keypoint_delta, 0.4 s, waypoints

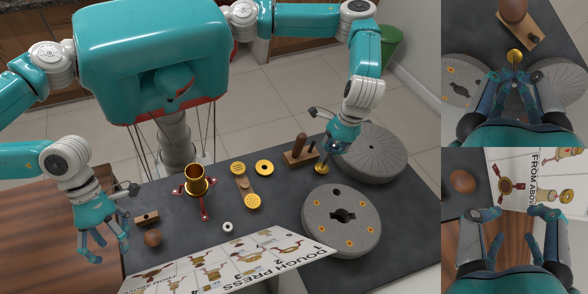R -232 601 180, 25 82 -51, -51 -34 -79, 58, tips 0 -36 123, 36 0 123, 0 36 123, -36 0 123. L 320 643 466, 0 100 0, -29 0 96, 4, tips 0 8 123, 9 0 123, 0 -9 123, -8 0 122. Base. Camera 769, 0 81 59, 100 0 0

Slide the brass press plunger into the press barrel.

R500500500497499496502502504t500500500i500500500m500500500r500500500 L473398494502500495499500504t500480487i472500478m500528478r527500479 B500500500
